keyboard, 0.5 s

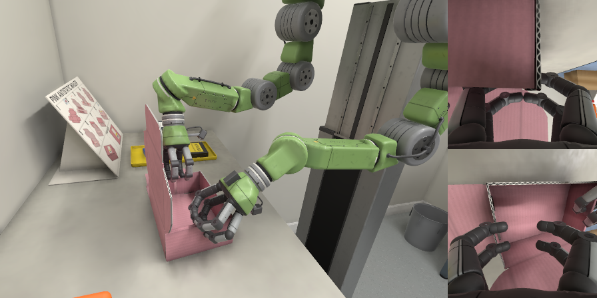R -102 338 565, 14 92 -37, 37 -39 -84, 42, tips 18 -29 130, 18 30 130, -18 30 131, -18 -28 130. L -36 344 398, -75 58 -32, 39 0 -92, 11, tips 19 19 130, 18 -8 126, -18 -6 129, -18 10 129. Base. Camera 410, 3 39 92, 100 -7 0

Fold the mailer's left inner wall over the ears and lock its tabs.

R> a4 r28 z5 ring 0 -1 1 L> a3 r31 w2 i6 l14 z12 thumb -1 0 1 index 0 -7 3 middle 0 -9 1 ring 0 6 2
